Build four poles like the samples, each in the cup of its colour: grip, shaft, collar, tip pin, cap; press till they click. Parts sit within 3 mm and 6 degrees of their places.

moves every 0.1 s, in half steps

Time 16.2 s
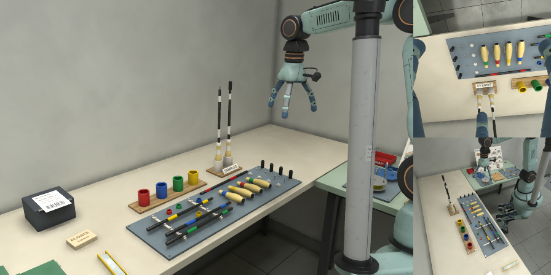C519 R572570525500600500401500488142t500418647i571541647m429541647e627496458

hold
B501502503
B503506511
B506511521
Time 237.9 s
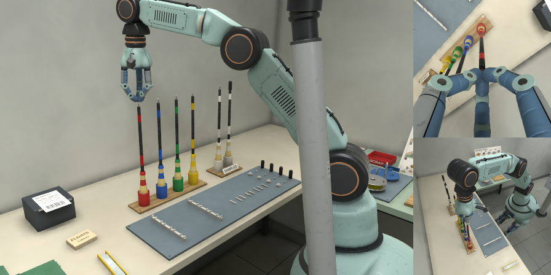C519 R452558508499600502412498547000t500492646i508504646m493504647e528519469

hold
R502504501
R501508503
R499508502
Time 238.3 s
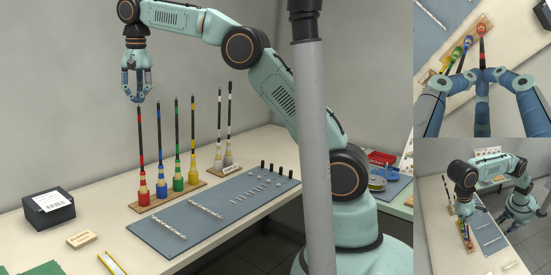C519 R453559509499600502412498548000t500492646i508504646m493504647e528518469

R500508500
R500506500
hold
hold
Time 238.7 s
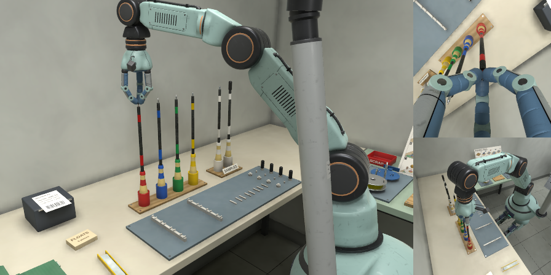C519 R453560509499600502412498548000t500492646i508504646m493504647e529518469

R500502500t500507497i491495495m509495495
R500504500t500508496i490494494m510495494
R500506500
R500506500
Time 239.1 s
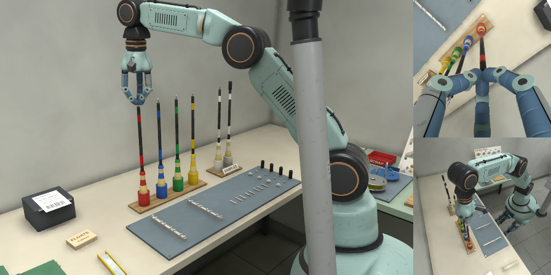C519 R453561508499600502412498548000t500493646i508504646m494504646e529518469

R500508500
R500508500
R500508500
R500508500
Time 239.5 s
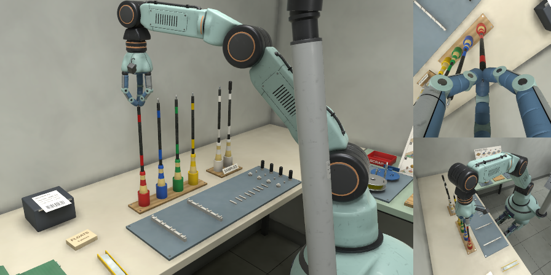C519 R453562508499600502412498548000t500493646i508504646m494504646e529517469

R499510502
hold
R498508499
R498506499
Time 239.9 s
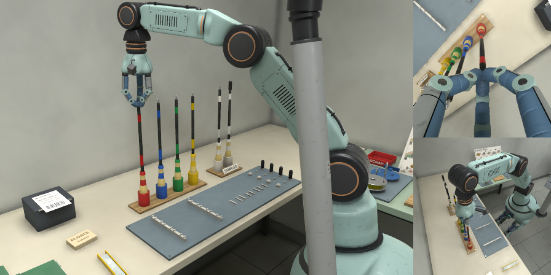C519 R453563508499600502412498548000t500493646i508504646m494504646e529517469

hold
hold
R500500500t500505497i492496496m507496496
R500498500t500502499i497499499m502499499
R500498500t500499500i501500500m499501500
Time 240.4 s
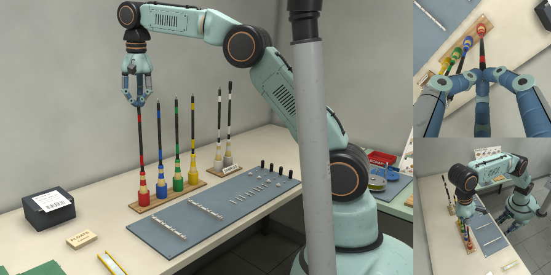C519 R453562508499600502412498548000t500493646i508505646m494504646e529517469

R500496500t500497500i503502500m497502500
R500480500t500495500i504502500m496502500
R500466500t500482500i515509500m485508500
R511464502501504498500i513508500
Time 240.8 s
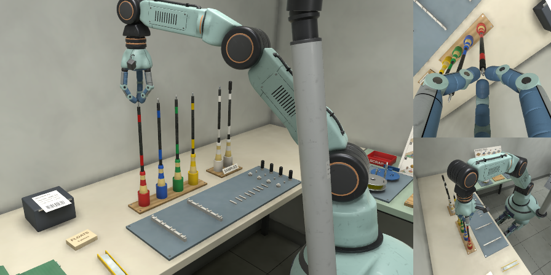C519 R453558508499600502412498548012t500486646i513507646m489507646e528519470

R524472507499510497500i510506500
R546482514497520493500
R566494521497526491500t500499500
R585512531498530489500
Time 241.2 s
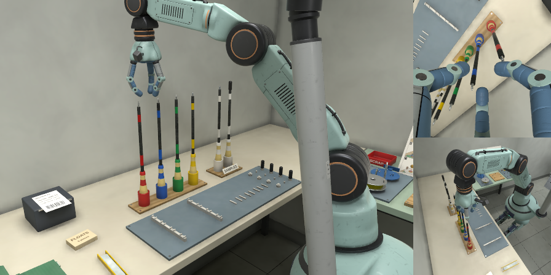C519 R462554511503600500419503559036t500473647i523513646m478513647e533515470

R598526540498528492500
R598538548499522494500
R596548551499516494500
R594556554498514496500
